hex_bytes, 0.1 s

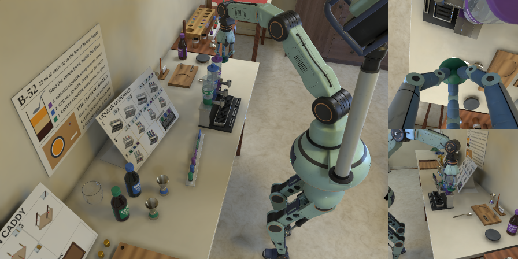R 159 873 1510, 0 100 -1, -86 0 51, 13, tips 0 -14 146, 14 8 146, -12 7 145. Base. Camera 1094, 0 68 73, 100 0 0

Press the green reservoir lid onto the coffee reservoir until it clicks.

8517EA73F800800800FFF800800800800800800800800800800800800
